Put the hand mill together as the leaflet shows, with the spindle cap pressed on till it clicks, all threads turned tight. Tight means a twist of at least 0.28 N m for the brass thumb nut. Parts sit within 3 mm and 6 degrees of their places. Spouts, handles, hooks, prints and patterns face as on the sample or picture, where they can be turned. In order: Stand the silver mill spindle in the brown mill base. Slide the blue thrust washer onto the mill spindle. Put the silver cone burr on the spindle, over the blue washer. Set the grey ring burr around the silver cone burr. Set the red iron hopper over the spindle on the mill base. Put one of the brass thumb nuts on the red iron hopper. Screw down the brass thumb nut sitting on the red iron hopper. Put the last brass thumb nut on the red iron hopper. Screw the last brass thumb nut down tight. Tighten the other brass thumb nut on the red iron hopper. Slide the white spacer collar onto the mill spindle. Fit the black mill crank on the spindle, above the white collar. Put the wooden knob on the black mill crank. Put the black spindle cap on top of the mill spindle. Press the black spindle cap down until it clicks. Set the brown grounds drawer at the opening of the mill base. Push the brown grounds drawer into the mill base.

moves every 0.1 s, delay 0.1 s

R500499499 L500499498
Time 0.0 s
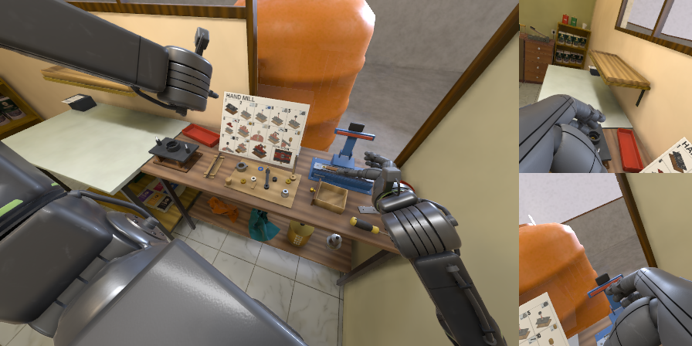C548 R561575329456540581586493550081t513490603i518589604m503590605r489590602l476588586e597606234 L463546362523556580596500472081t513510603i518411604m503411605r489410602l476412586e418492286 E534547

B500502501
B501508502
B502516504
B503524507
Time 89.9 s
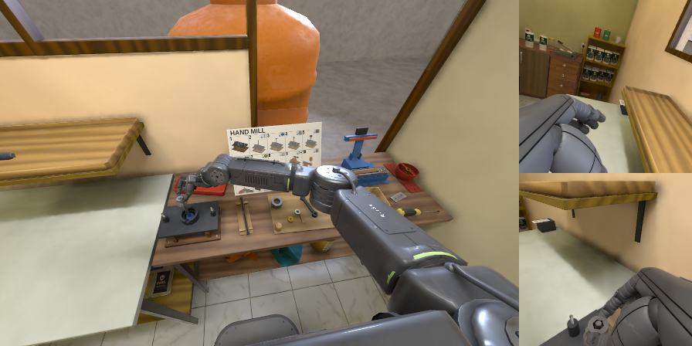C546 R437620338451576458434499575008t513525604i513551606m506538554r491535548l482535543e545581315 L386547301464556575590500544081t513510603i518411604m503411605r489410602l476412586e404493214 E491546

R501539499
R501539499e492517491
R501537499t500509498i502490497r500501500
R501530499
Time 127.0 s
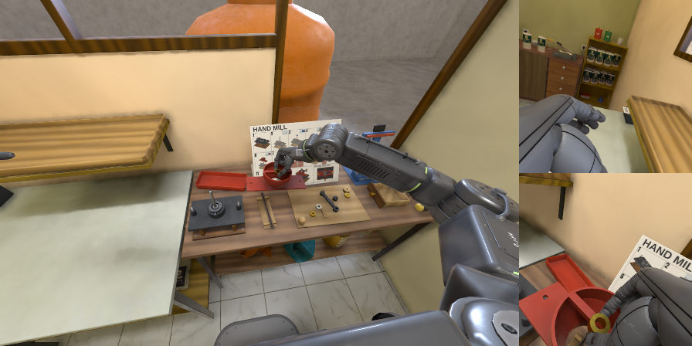C546 R518601352465592485459500591008t513524604i513552605m505538553r491536547l482535543e606573297 L386546301464556575590500544081t513510603i518411604m503411605r489410602l476412586e404493214 E491546

R492498497
R482496496
R472495495
R460494493501499500500
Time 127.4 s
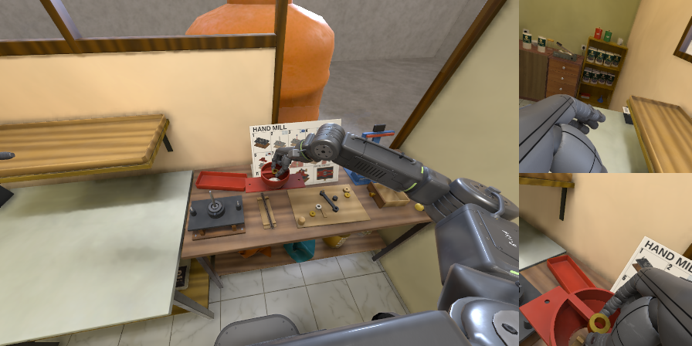C546 R515601352465592485459500591008t513524604i513552605m505538553r491536547l482535543e604573298 L386546302464556575590500544081t513510603i518411604m503411605r489410602l476412586e404493214 E491546

R449493491
R439492489501498501500t501516495i503484494
R431490488
R427490488501498501500e441504529
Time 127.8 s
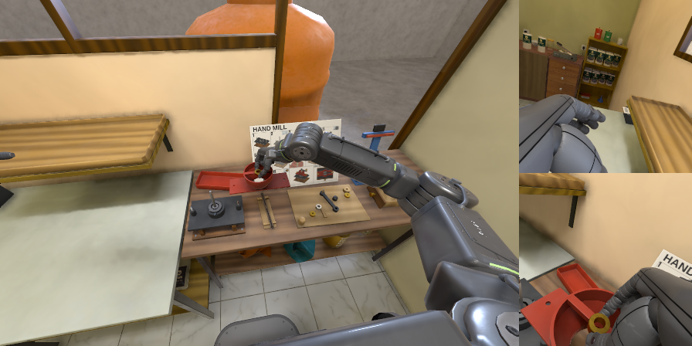C546 R499599350465593485458499591008t513524604i513552605m505538553r491536547l482535543e595575305 L386546301464556575590500544081t513510603i518411604m503411605r489410602l476412586e404493214 E491546

R425489487e437500527
R425489487e434497524
R427491487502499501500e434497519
R439502489e445502511
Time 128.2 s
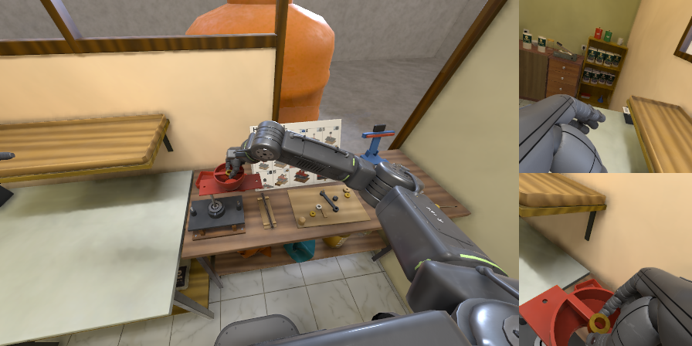C546 R476596346465593485457499590008t513524604i513552605m505538553r491536547l482535543e576576314 L386546301464556574590500544081t513510603i518411604m503411605r489410602l476412586e404493214 E491546

R454515491e459508504
R473527494501499501500
R487532496
R497534498
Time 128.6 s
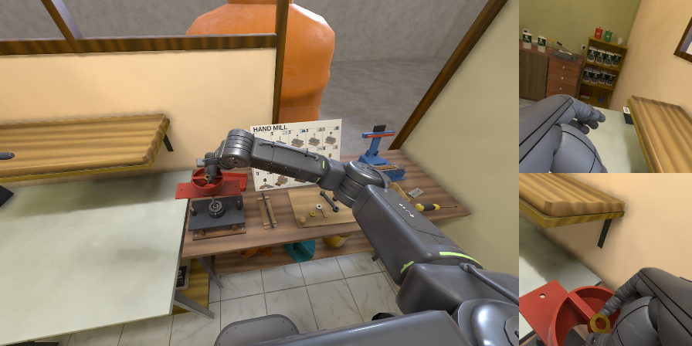C546 R462601344465593485456497590008t513524604i513552605m505538553r491536547l482535543e562577317 L386546301464556575590500544081t513510603i518411604m503411605r489410602l476412586e405493214 E491546

R500532499
R501527499500500500500
R501519499
R501511499
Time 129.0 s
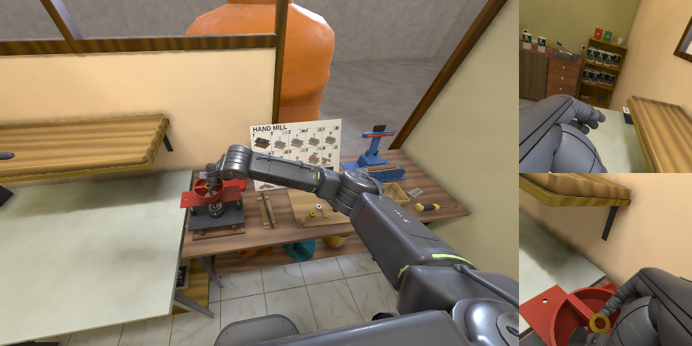C546 R461612344465592485455497590008t513524604i513552605m505538553r491536547l482535543e561584314 L386546301464556575590500544081t513510603i518411604m503411605r489410602l476412586e404493214 E491546

hold
R502501499
hold
hold
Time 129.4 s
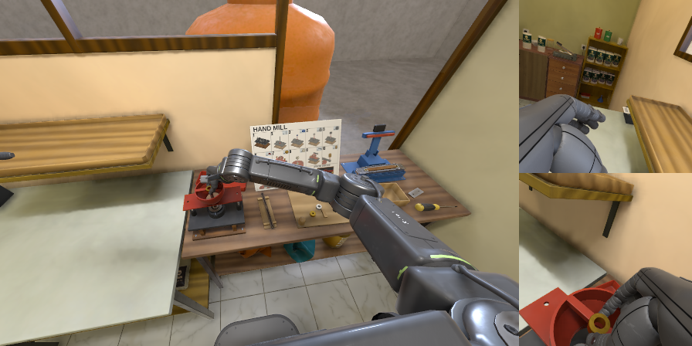C546 R461613344465592485456497590008t513524604i513552605m505538553r491536547l482535543e561584314 L386546301464556575590500544081t513510603i518411604m503411605r489410602l476412586e404493214 E491546

hold
hold
hold
R502498499
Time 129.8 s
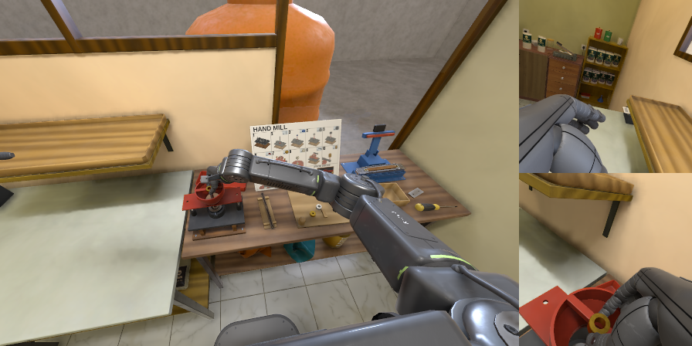C546 R461613344465592485456497590008t513524604i513552605m505538553r491536547l482535543e561585314 L386546301464556575590500544081t513510603i518411604m503411605r489410602l476412586e404493214 E491546

R503498499
hold
hold
hold
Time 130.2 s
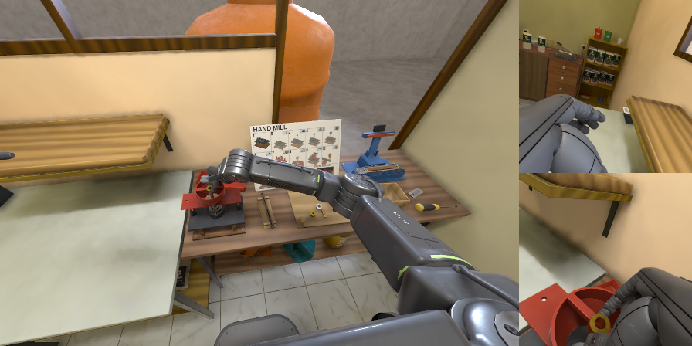C546 R461613344465592485456497590008t513524604i513552605m505538553r491536547l482535543e561585314 L386546301464556575590500544081t513510603i518411604m503411605r489410602l476412586e404493214 E491546

hold
R501499499
R501500499500501499500
R501501499500502498500
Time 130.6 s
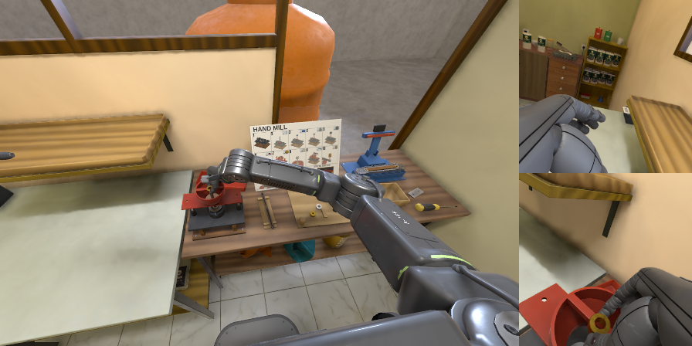C546 R461613344465593485456497590008t513524604i513552605m505538553r491536547l482535543e561585314 L386546301464556575590500544081t513510603i518411604m503411605r489410602l476412586e404493214 E491546

R501501499501503497500
R500502499501503497500
R501503499
R501505499
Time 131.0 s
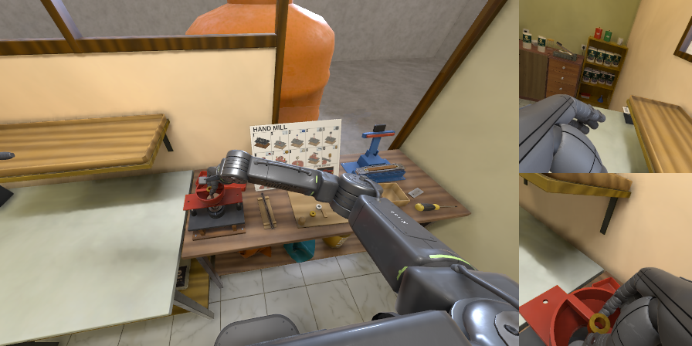C546 R461614344467594487458498591008t513524604i513552605m505538553r491536547l482535543e560584314 L386546301464556575590500544081t513510603i518411604m503411605r489410602l476412586e404493214 E491546

R501506499
R501506499
R501506499
R501506499
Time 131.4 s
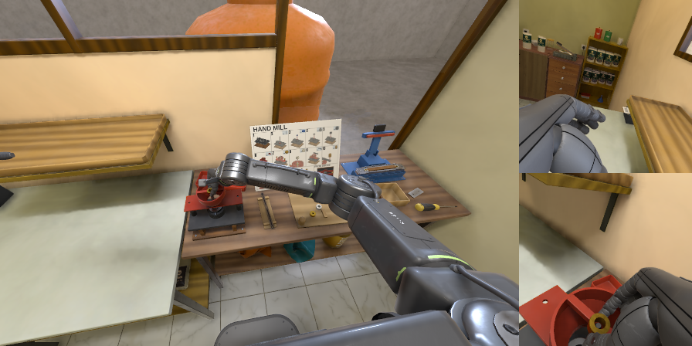C546 R461616344468594487458498591008t513524604i513552605m505538553r491536547l482535543e560585313 L386546301464556575590500544081t513510603i518411604m503411605r489410602l476412586e404493214 E491546

R501506499
R502507499
R502507499
R502507499
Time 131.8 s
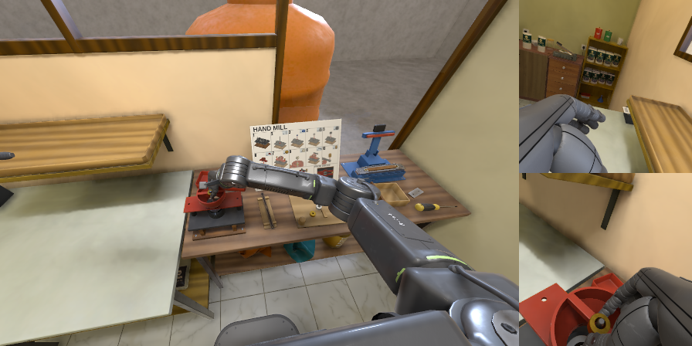C546 R461619344468594487458498591008t513524604i513552605m505538553r491536547l482535543e560586313 L386546301464556575590500544081t513510603i518411604m503411605r489410602l476412586e404493214 E491546

R501506499
R501505499
hold
hold
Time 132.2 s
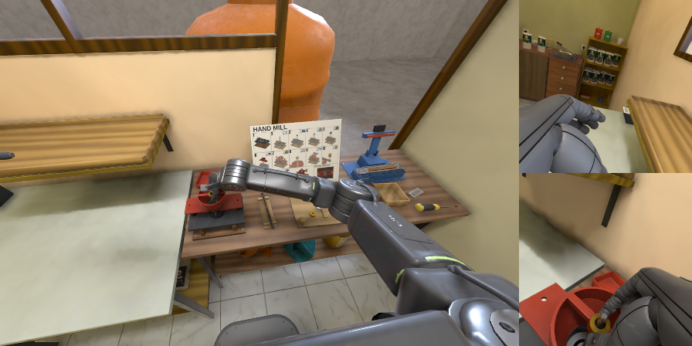C546 R461621344468594487458498591008t513524604i513552605m505538553r491536547l482535543e560588312 L386546301464556575590500544081t513510603i518411604m503411605r489410602l476412586e404493214 E491546

hold
hold
hold
hold
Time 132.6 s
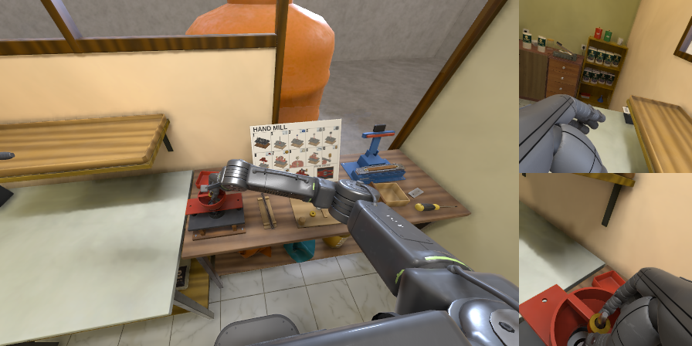C546 R461621344468594487458498591008t513524604i513552605m505538553r491536547l482535543e560588312 L386546301464556575590500544081t513510603i518411604m503411605r489410602l476412586e404493214 E491546

R502499499499500501500
R502500499
R502501499
R501503499
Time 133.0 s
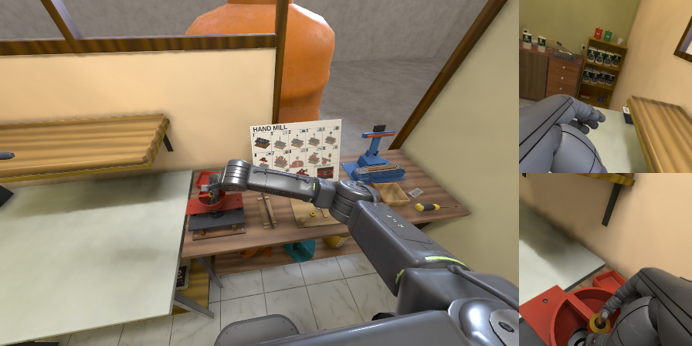C546 R461622344467593486458499591008t513524604i513552605m505538553r491536547l482535543e560588312 L386546301464556575590500544081t513510603i518411604m503411605r489410602l476412586e404493214 E491546

R501504499e500499500
R500505499
R501505499
R501506499
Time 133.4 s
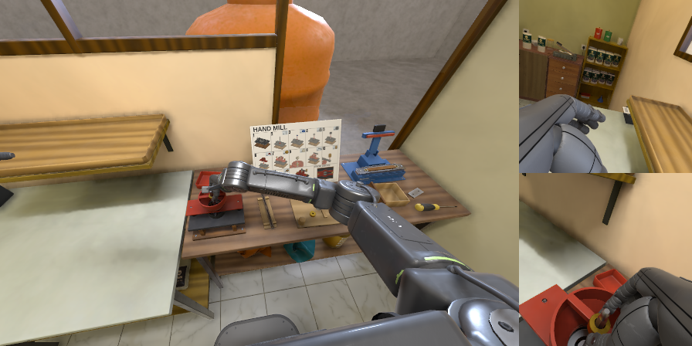C546 R461623344467593486458499591008t513524604i513552605m505538553r491536547l482535543e560589312 L386547301464556575590500544081t513510603i518411604m503411605r489410602l476412586e404493214 E491546

R501506499
R501506499
R501506499
R501506499
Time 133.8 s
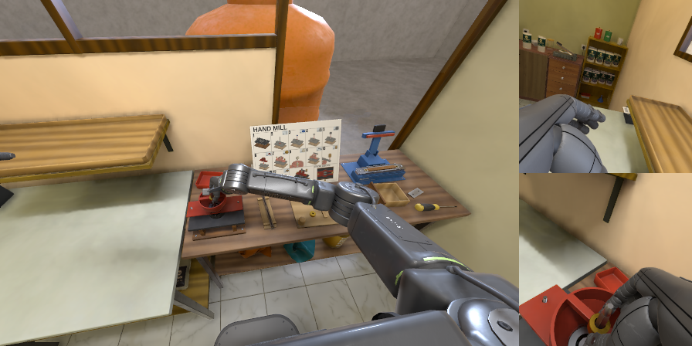C546 R461626344467593486458499591008t513524604i513552605m505538553r491536547l482535543e560589311 L386547301464556575590500544081t513510603i518411604m503411605r489410602l476412586e404493214 E491546

R501506499
R501504499
hold
hold
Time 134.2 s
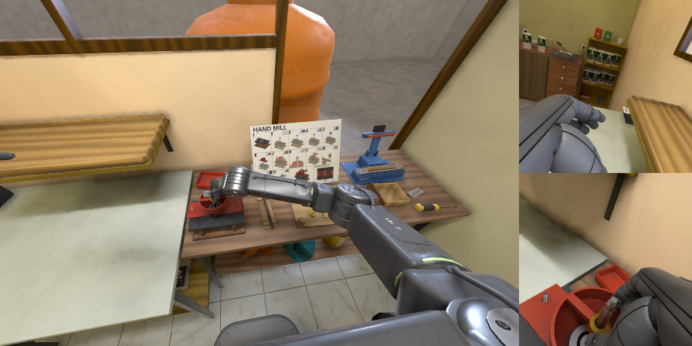C546 R461628344467593486458499591008t513524604i513552605m505538553r491536547l482535543e560590311 L386547301464556575590500544081t513510603i518411604m503411605r489410602l476412586e404493214 E491546

hold
Rt500508498i501492498
Rt500499500i500499500
Ri500501500
R501499499t500499500i500501500
Rt500498500i500502500
Rt500497500i500503500
Rt500494500i500507500m500499503r500499503l500499503
Rt500497500m500499506
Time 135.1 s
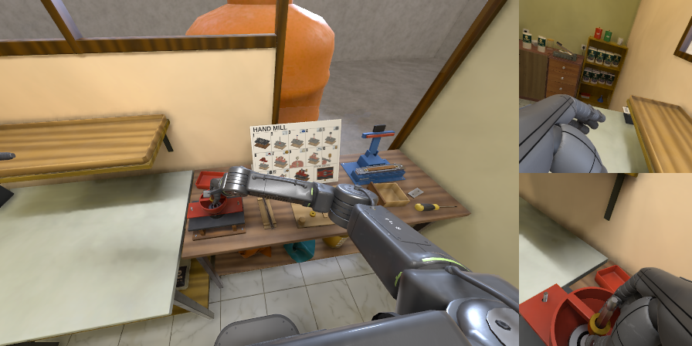C546 R461628344467593486458499591013t513521605i513555606m505538553r491536547l482535543e560590311 L386547301464556575590500544081t513510603i518411604m503411605r489410602l476412586e404493215 E491546

Ri500504500m500499506r500498506l501498505
R501498499m500500505r500500503l500500503
R502491500m500500504r500500503l500500503
R503484500
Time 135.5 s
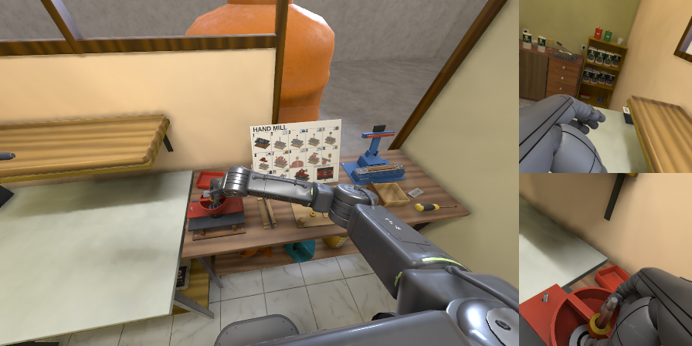C546 R461628344467593486458499591019t513518605i513561606m505536559r491534552l482533547e560590311 L386547301464556575590500544081t513510603i518411604m503411605r489410602l476412586e404493215 E491546

R506478501r500500502
R508477502l501500501
R507483502
hold
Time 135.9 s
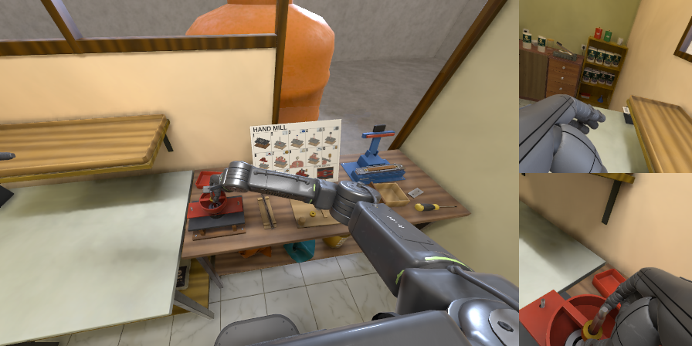C546 R462622344467593486459499591019t513518605i513561606m505536562r491535554l482534549e561588312 L386547301464556575590500544081t513510603i518411604m503411605r489410602l476412586e404493215 E491546

Rr500499501l500499501
R501498499
hold
hold
Rt500499500i499501500m500500501
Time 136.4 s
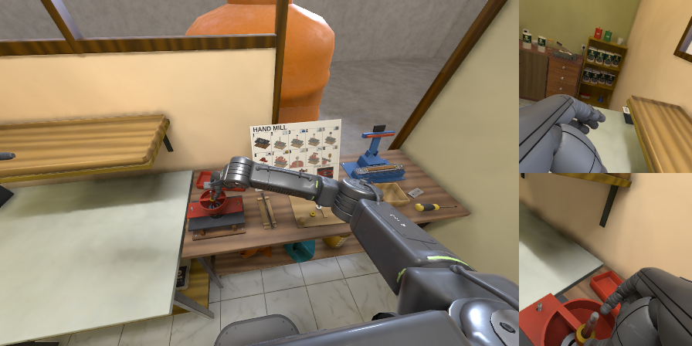C546 R463620345467593486458499591019t513518605i513561606m505536562r491534555l482533550e561587313 L386547301464556575590500544081t513510603i518411604m503411605r489410602l476412586e404493215 E491546

Rt500493501i500508501m500501510
Rt500483501i501518500m499509527
Rt500476500i504523499m498534540
Rt500478498i505520498m500550532
Ri506511498m501540516
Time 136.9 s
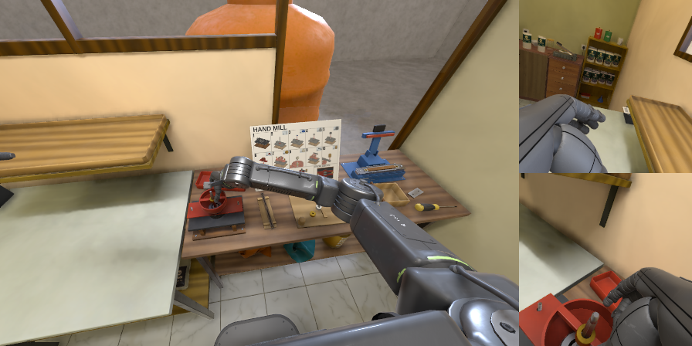C546 R463620345467593486458499591057t513498605i515582606m504554598r491534555l482533550e561587313 L386547301464556575590500544081t513510603i518411604m503411605r489410602l476412586e404493215 E491546

Rm502525502
hold
hold
hold
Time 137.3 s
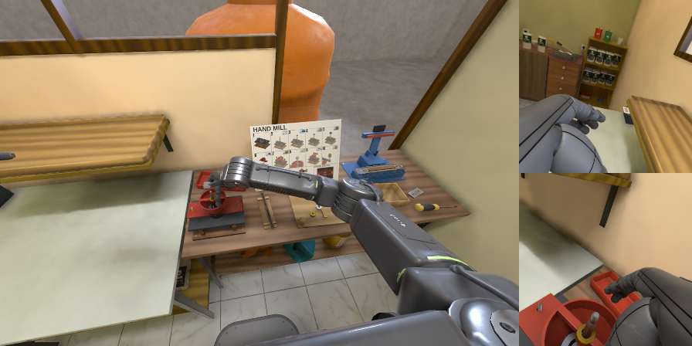C546 R463620345467593486458499591081t513490603i520589604m505588605r491534555l482533550e561587313 L386547301464556575590500544081t513510603i518411604m503411605r489410602l476412586e404493215 E491546

R504493499t500510501i500495501m500494500l501500500
R509488499t500516501i500489501m500488500
R525491499501500498500t500515501i500488501m500488500e521492501
R542501499502500496500t500513500i500489500m500488500e536494497
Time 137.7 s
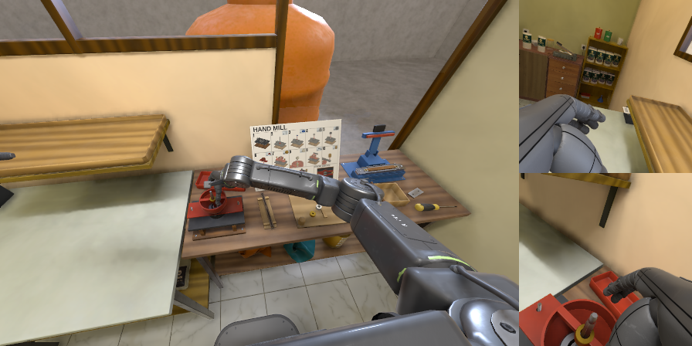C546 R464619345467593486459499591073t513498604i520583606m505583605r491534555l482533550e562587313 L386547301464556575590500544081t513510603i518411604m503411605r489410602l476412586e404493215 E491546

R557512499503500495500t500506500i500489500m500488500e548497491
R566519499503500494500t500507500i500489500m500489500
R570523499502500493500i500496500m500495500
R571525499502500493500t500501500m500499500
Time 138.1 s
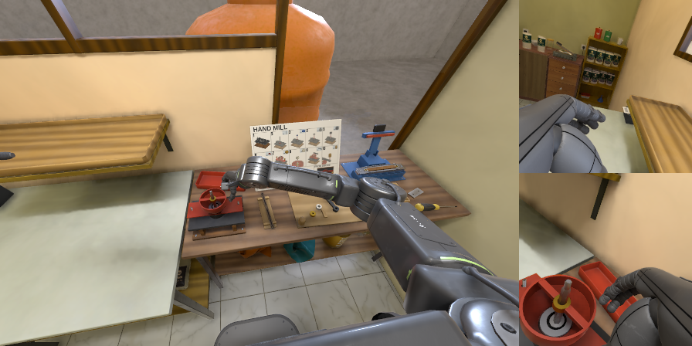C546 R481621345472595489459498591044t513511604i520567606m505567605r491534555l482533550e579585309 L386546301464556575590500544081t513510603i518411604m503411605r489410602l476412586e404493214 E491546

R571526499502500493500t500509499i500496499m500496499r500500499l500500499
R571526499503500493500t500501500i500497500m500499500r501500500l500501500
R572526499503500493500t500507499i500496499m500496499e550489472
R572525498503500493500t500497500i500501500m500501500r500500501l500500501
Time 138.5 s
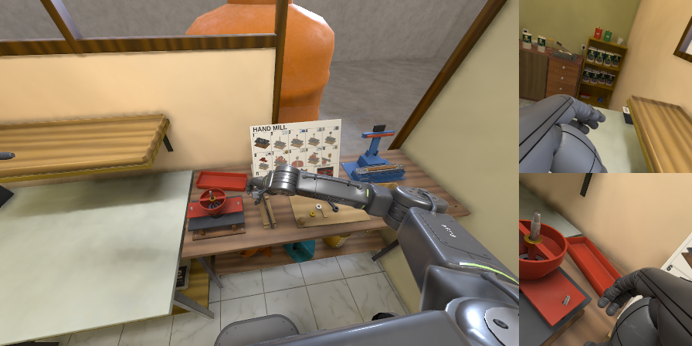C546 R500628345478597491459499591036t513516604i520565605m505565605r492534555l482533550e591585303 L386546302464556575590500544081t513510603i518411604m503411605r489410602l476412586e404493214 E491546

R572526498502500492500i500501500
R571525499502501492500
R571526499502501492500
R571526499503501493500
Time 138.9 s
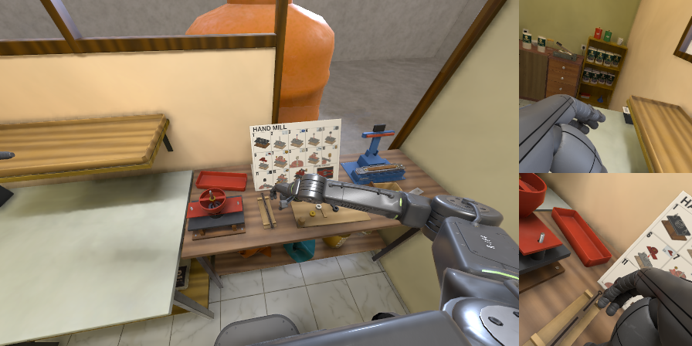C546 R525637345486599495459499591039t513514604i520565605m505565605r492534556l482533551e608580291 L386546302464556575590500544081t513510603i518411604m503411605r489410602l476412586e404493214 E491546

R571526499503500493500
R571525499503500493500
R568524499503500493500
R564523499503501493500
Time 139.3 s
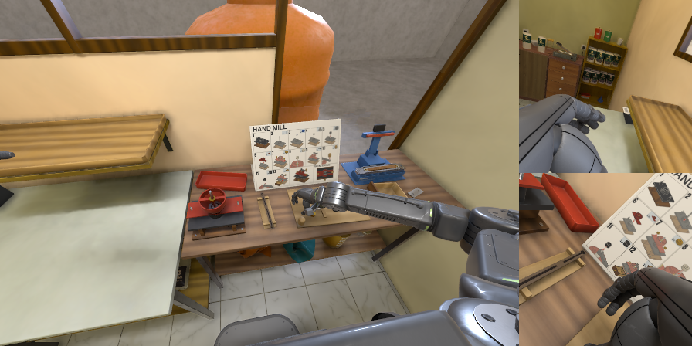C546 R544645345493600497459499591039t513513604i520565605m505565605r492534556l482533551e615577284 L386546302464556575590500544081t513510603i518411604m503411605r489410602l476412586e404493215 E491546

R552519498
R538514499501501496500
R522508499
R511503499
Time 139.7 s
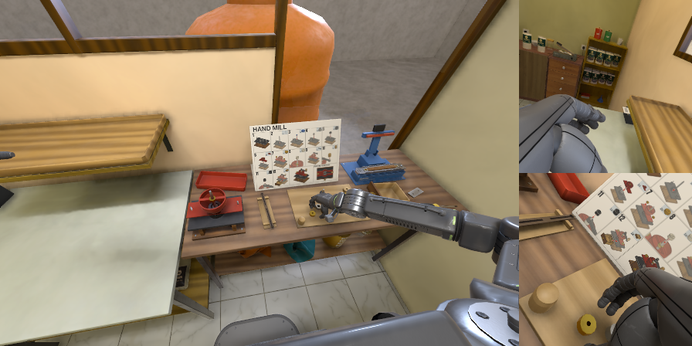C546 R561651345498600500460500591039t513513604i520565605m505565605r492534556l482533551e620573278 L386546302464556575590500544081t513510603i518411604m503411605r489410602l476412586e404493215 E491546

hold
hold
hold
hold
hold
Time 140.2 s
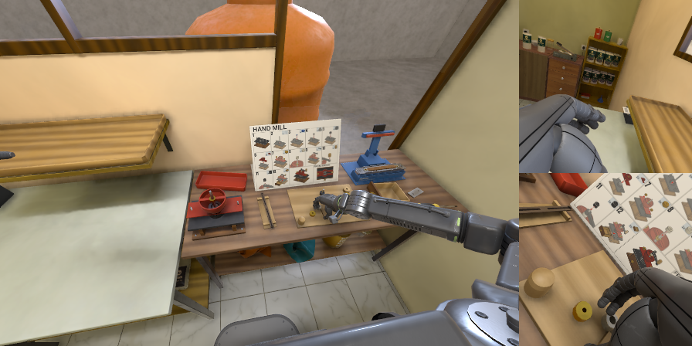C546 R564652345500600500460500592039t513513604i520565605m505565605r492534556l482533551e621573277 L386546302464556575590500544081t513510603i518411604m503411605r489410602l476412586e404493215 E491546

R499499500
R498500500
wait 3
R497501501
R495503503e496501507
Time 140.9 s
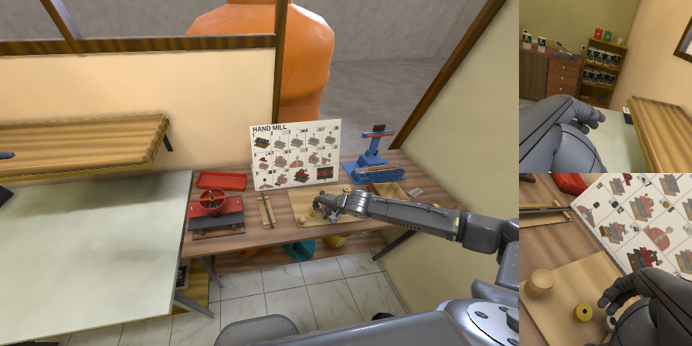C546 R564652345500600500460500592039t513513604i520565605m505565605r492534556l482533551e620573277 L386546302464556575590500544081t513510603i518411604m503411605r489410602l476412586e404493215 E491546

R489507507
R486511510
R485516510
R488518508501499499500
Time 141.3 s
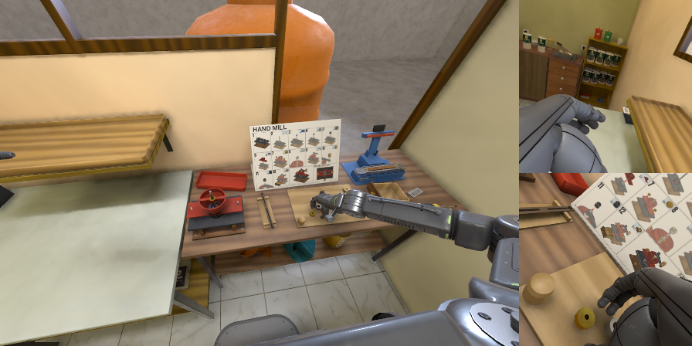C546 R561654347499600500460500592039t513513604i520565605m505565605r492534556l482533551e618575280 L386546302464556575590500544081t513510603i518411604m503411605r489410602l476412586e404493215 E491546

R492517504
R496514501
hold
R500504499
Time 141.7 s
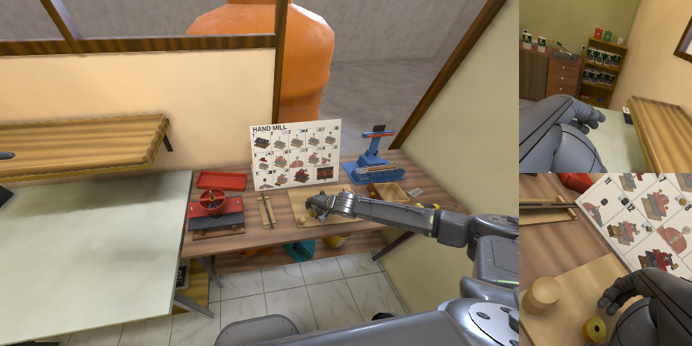C546 R558660349500600500459500591039t513513604i520565605m505565605r492534556l482533551e615579282 L386546302464556575590500544081t513510603i518411604m503411605r489410602l476412586e404493215 E491546

R500501499
hold
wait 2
Rt500505500i500495500m500496500
hold
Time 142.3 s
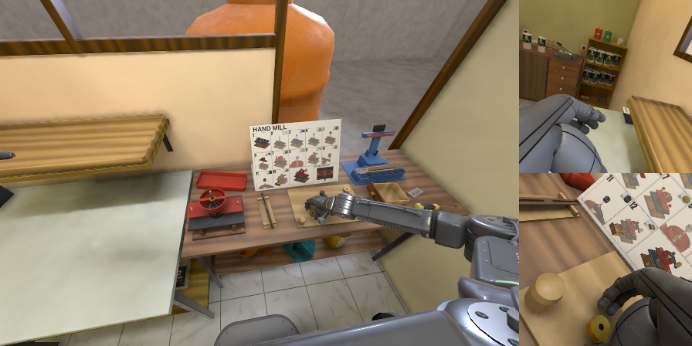C546 R558661349500600500459500591039t513513604i520565605m505565605r492534556l482533551e615580283 L386546302464556575590500544081t513510603i518411604m503411605r489410602l476412586e404493215 E491546

Ri500495500m500496500
Rt500504500i500495500m500496500
Ri500495500m500496500
Rt500503500i500495500m500496500
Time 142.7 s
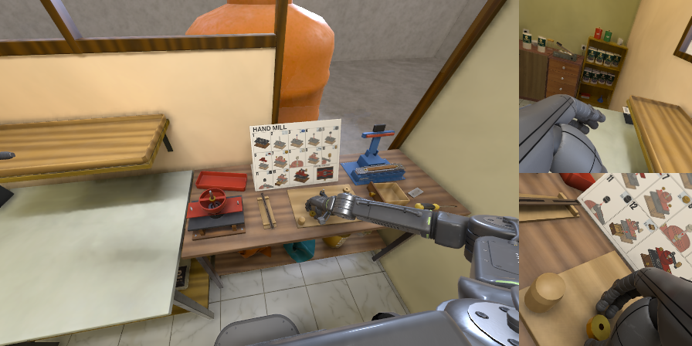C546 R558661349500600500459500591028t513519604i520559605m505560605r492534556l482533551e615580283 L386546302464556575590500544081t513510603i518411604m503411605r489410602l476412586e404493215 E491546

Rt500503500i500495500m500496500
Rt500503500i500495500m500496500
Rt500504500i500495500m500496500
Rt500499500i500499500m500496500
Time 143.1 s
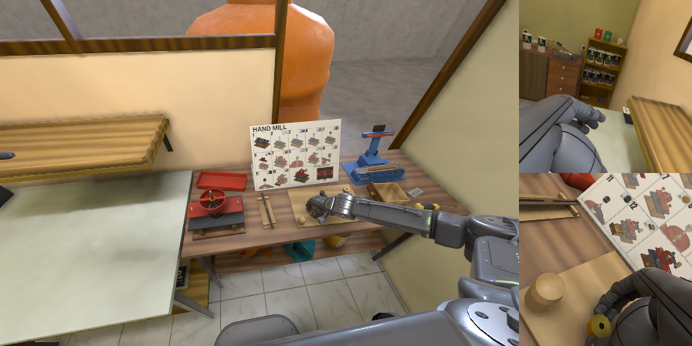C546 R558661349500600500459500591021t513521604i520554605m505556605r492534556l482533551e615580283 L386546302464556575590500544081t513510603i518411604m503411605r489410602l476412586e404493215 E491546

Rt500502500i500499500m500501500
Rt500507499i499497499m500499500r500500499l500500499
Rt501512497i499495498m500497498r500500497l501500498
Rt501512497i499494498m500495498
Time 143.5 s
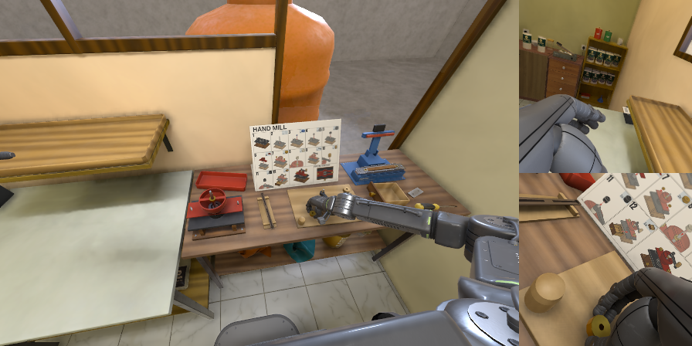C546 R558661349500600500459500591020t513521605i520552606m505555605r492534556l482533550e615580283 L386546302464556575590500544081t513510603i518411604m503411605r489410602l476412586e404493215 E491546

Rt501512497i499492498m500493498l501500498
Rr500500498l501500498
Rr500500498
Ri499494498r500500498l500500498
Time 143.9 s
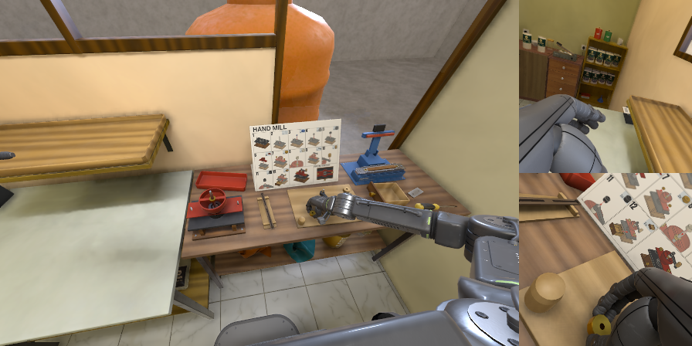C546 R558661349500600500459500591017t513523604i520551606m506554605r492534552l483533548e615580283 L386546302464556575590500544081t513510603i518411604m503411605r489410602l476412586e404493215 E491546

hold
Rm499495498r500500498l500500498
hold
R499496499
R498489499r500501498l500501498
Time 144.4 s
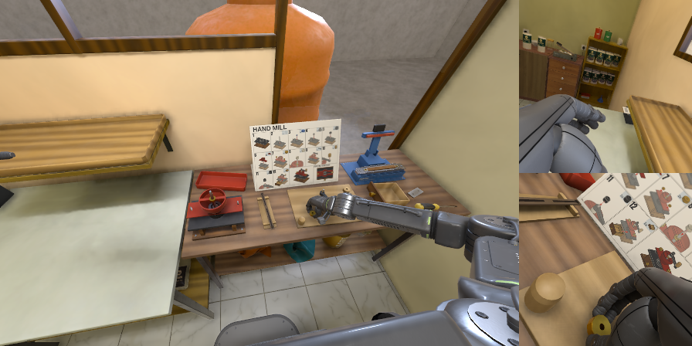C546 R558661349500600500459500591017t513523604i520551605m505554605r492533550l482533545e615580283 L386546302464556575590500544081t513510603i518411604m503411605r489410602l476412586e404493215 E491546

R489481499
R474474499
R457472498
R442473497r500501499l500501499
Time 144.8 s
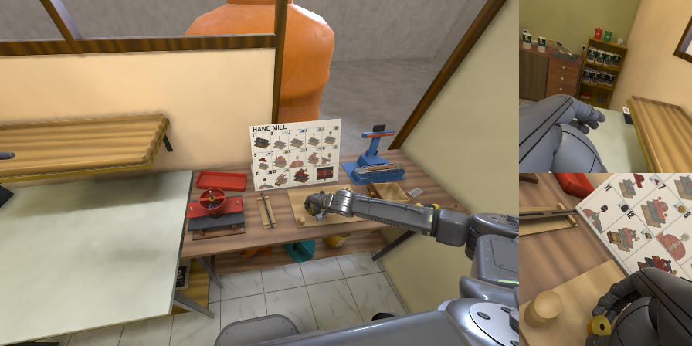C546 R554656349500600500459500591017t513523604i520551605m505554605r492534548l482534543e615579283 L386546302464556575590500544081t513510603i518411604m503411605r489410602l476412586e404493215 E491546

R434475497
R430476497e468515530
R429476497
R429476497
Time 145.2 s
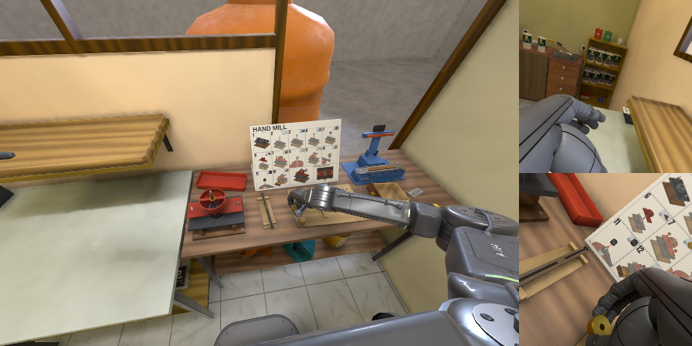C546 R532647349500600500459500591017t513523604i520551605m505554605r492535547l482535543e606583292 L386546302464556575590500544081t513510603i518411604m503411605r489410602l476412586e404493215 E491546

R428476496
R428476496
R429477496e446510530
R429476497e443506529
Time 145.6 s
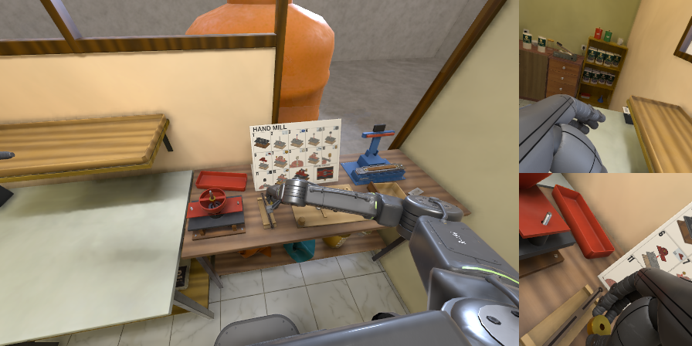C546 R513641348501600500459500591017t513523604i520551605m505554605r492535547l482535543e595587299 L386546302464556575590500544081t513510603i518411604m503411605r489410602l476412586e404493215 E491546

R431477497e441504526
R433477497e441502523
R442481497e447497519
R455485497e459490517
